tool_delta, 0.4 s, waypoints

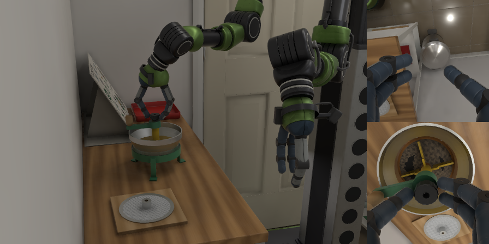R -88 390 1170, 1 100 -1, 99 -1 -17, 30, tips 0 -27 145, 12 20 146, -12 21 147. L 208 361 714, 0 100 0, 3 0 -100, 39, tips 0 29 146, 12 -28 147, -12 -27 147. Base. Camera 569, 0 34 94, 100 1 0

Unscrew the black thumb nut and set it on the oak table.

R500499499502500612493t500506500i500499501m500498500 L500500500500500500501t500500500i500500500m500500500 B500500500
